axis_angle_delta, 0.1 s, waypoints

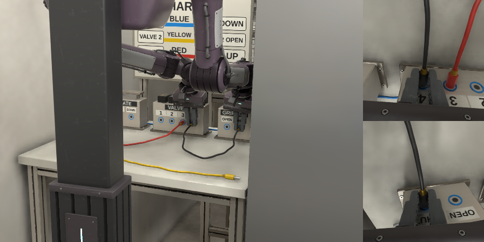R 538 -246 59, 30 7 -95, 9 99 10, 13. L 554 -71 60, 29 -3 -96, 10 99 0, 13. Base. Camera -1106 -500 478, 94 26 -24, 27 -96 1

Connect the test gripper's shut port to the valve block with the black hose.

right position: -0.2 0.0 -0.1; rotation: 0.04 -1.00 -0.06 1.1; gripper: 0.0
left position: -0.1 0.0 -0.1; rotation: -0.63 -0.42 0.65 1.3; gripper: 0.0
base: 0.1 0.0 0.1
